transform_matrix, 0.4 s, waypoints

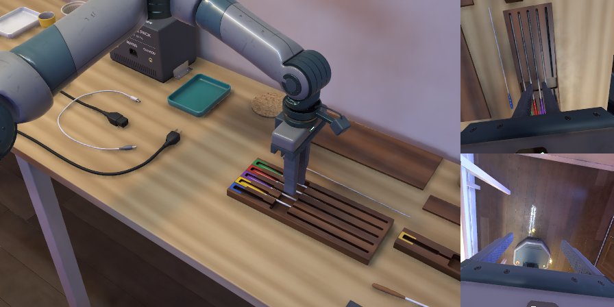R 633 11 242, 0 0 -100, 0 -100 0, 128. L 407 667 54, 0 0 -100, 3 -100 0, 24. Camera 788 -46 859, -45 59 -67, 80 60 -1
right matrix: 1.000 0.000 -0.001 0.633 0.000 -1.000 -0.002 0.011 -0.001 0.002 -1.000 0.242; gripper: 0.128
left matrix: 0.999 0.035 0.004 0.407 0.035 -0.999 -0.004 0.667 0.004 0.004 -1.000 0.054; gripper: 0.024

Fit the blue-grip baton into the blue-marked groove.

right matrix: 1.000 0.000 -0.001 0.633 0.000 -1.000 -0.001 0.011 -0.001 0.001 -1.000 0.242
left matrix: 1.000 0.025 0.004 0.428 0.025 -1.000 0.003 0.764 0.004 -0.003 -1.000 0.048
